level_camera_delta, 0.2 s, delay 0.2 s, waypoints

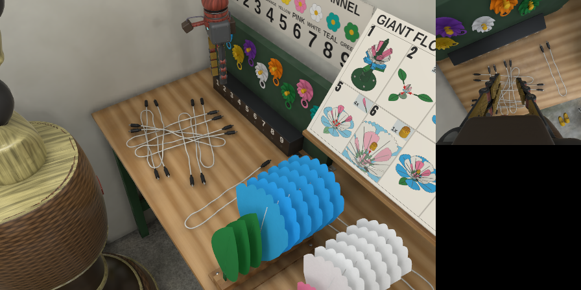R -16 677 976, 3 100 1, 24 0 -97, 38. Camera 919, -3 71 71, 100 4 0

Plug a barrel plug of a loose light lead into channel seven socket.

R509504493500501498486
